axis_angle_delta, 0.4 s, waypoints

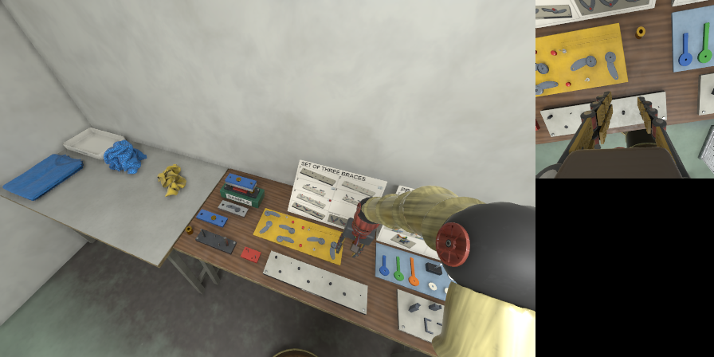R 511 204 176, 0 -1 -100, 18 -98 1, 47. Base. Camera 41 243 975, 54 41 -73, 61 -79 0

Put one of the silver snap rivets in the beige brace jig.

position: 0.9 12.1 -11.1; rotation: 0.12 -0.03 0.99 6.8; gripper: 1.9
base: 0.0 0.0 0.0
